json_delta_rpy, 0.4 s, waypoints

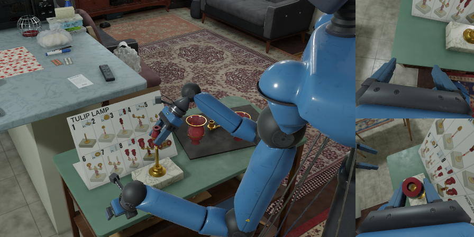R 592 48 931, 36 54 -76, 83 -56 0, 45. L 533 327 819, 51 -27 -82, -45 -89 2, 94. Base. Camera -124 999 1783, 46 -71 -54, -84 -55 0

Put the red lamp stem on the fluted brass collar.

{"right": {"position": {"x": 1.1, "y": 0.4, "z": -62.3}, "rotation": {"roll": -0.6, "pitch": 0.3, "yaw": 0.0}, "grip": 0.38}, "base": {"forward": 0.0, "left": -0.1, "turn_left": 0.0}}
